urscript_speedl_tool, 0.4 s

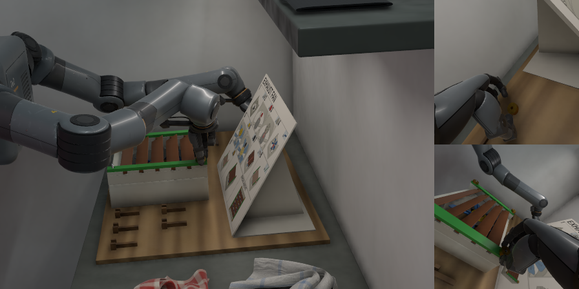R -75 610 1509, 1 99 14, -2 -14 99, 14, tips 16 32 123, 25 64 124, 6 61 124, -13 40 60. L 96 707 1840, 0 100 0, -96 0 29, 22, tips 17 -19 108, 26 -73 109, 6 -44 75, -13 -40 67. Base. Camera 741, -2 36 93, 100 5 0

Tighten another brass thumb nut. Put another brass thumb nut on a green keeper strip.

speedl(in_tool([0.001, 0.001, 0.000, 0.00, -0.07, 0.40]), a=5) # right
rq_move(254) # right
set_thumb([0.002, -0.007, 0.003]) # right
set_index([0.000, 0.006, 0.001]) # right
set_middle([0.000, 0.002, 0.000]) # right
set_ring([0.000, 0.003, -0.007]) # right
speedl(in_tool([0.000, 0.000, 0.000, 0.00, 0.00, 0.00]), a=5) # left
rq_move(194) # left
set_thumb([0.000, 0.000, 0.000]) # left
set_index([0.000, 0.000, 0.000]) # left
set_middle([0.000, 0.000, 0.000]) # left
set_ring([0.000, 0.000, 0.000]) # left
set_base([0.000, 0.000, 0.000])
